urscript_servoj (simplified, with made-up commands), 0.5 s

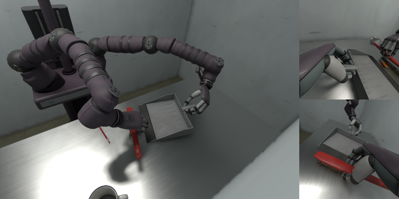R joints 130 -75 115 59 89 80 -75, 617 150 58, -24 18 -96, 30 95 10, 30, tips 15 18 140, 21 63 140, 4 63 140, -13 63 137, -27 63 121. L joints 36 59 5 30 41 87 -41, 658 435 64, -17 -74 -65, -95 29 -9, 16, tips 15 -27 139, 21 -58 140, 3 -57 140, -12 -52 135, -28 -53 120. Torso joints 525. Camera 994 -34 608, -60 42 -68, 54 84 5
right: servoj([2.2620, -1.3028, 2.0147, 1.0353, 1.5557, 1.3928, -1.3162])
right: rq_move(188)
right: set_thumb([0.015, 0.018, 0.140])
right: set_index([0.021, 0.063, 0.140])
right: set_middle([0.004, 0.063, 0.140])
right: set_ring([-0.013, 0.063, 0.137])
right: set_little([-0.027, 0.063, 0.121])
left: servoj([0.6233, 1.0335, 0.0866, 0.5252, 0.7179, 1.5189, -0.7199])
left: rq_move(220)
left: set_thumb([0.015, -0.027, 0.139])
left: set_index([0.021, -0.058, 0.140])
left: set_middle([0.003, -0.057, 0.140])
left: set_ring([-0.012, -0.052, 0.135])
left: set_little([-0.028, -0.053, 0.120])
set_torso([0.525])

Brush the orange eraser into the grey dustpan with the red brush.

right: servoj([2.2576, -1.3258, 1.9885, 0.9672, 1.5840, 1.3924, -1.2523])
right: rq_move(221)
right: set_thumb([0.014, 0.051, 0.131])
right: set_index([0.020, 0.046, 0.134])
right: set_middle([0.005, 0.054, 0.137])
right: set_ring([-0.012, 0.058, 0.135])
right: set_little([-0.028, 0.060, 0.120])
left: servoj([0.5896, 0.8485, 0.0624, 0.9092, 0.7622, 1.3471, -0.8402])
left: rq_move(253)
left: set_thumb([0.017, -0.056, 0.129])
left: set_index([0.020, -0.040, 0.132])
left: set_middle([0.004, -0.045, 0.134])
left: set_ring([-0.012, -0.053, 0.135])
set_torso([0.524])
